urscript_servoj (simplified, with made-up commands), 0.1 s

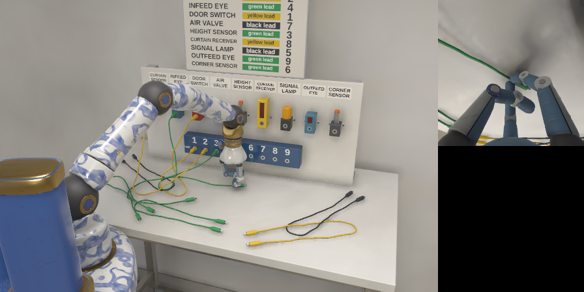R joints 38 52 -8 69 7 60 42, 486 -395 16, -1 0 -100, 1 -100 0, 14, tips 0 29 102, 8 3 143, -8 3 143. Torso joints 509. Base. Camera -887 -382 781, 91 2 -41, 1 -100 -2
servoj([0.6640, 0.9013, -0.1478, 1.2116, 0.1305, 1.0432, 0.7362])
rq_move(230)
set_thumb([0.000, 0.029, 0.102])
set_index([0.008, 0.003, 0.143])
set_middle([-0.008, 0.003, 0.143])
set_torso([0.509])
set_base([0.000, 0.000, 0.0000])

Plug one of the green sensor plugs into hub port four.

rq_move(233)
set_index([-0.007, -0.003, 0.133])
set_middle([0.007, -0.003, 0.133])
